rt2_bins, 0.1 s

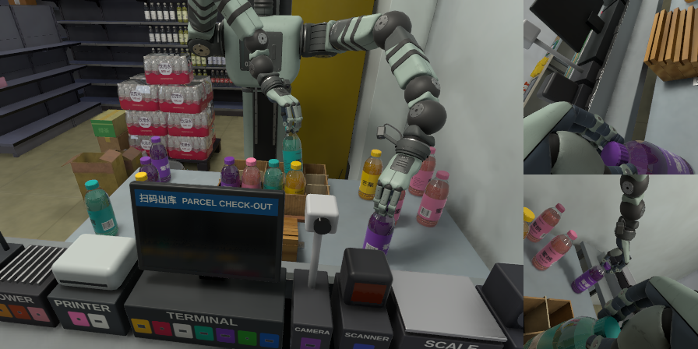R 409 124 173, 22 16 -96, 73 62 28, 18, tips 13 24 104, 18 53 105, 3 57 106, -10 49 102. L 654 331 98, 0 0 -100, -82 58 0, 22, tips 13 -21 104, 17 -54 106, 4 -57 105, -10 -55 102. Base. Camera 1198 130 468, -86 -10 -49, -12 99 0

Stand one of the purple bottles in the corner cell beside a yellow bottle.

0 126 126 127 128 128 128 245 128 128 128 128 128 128 128 128 128 128 128 128 128 128 128 128 128 128 233 128 125 128 128 131 128 127 125 128 128 130 128 128 128 128
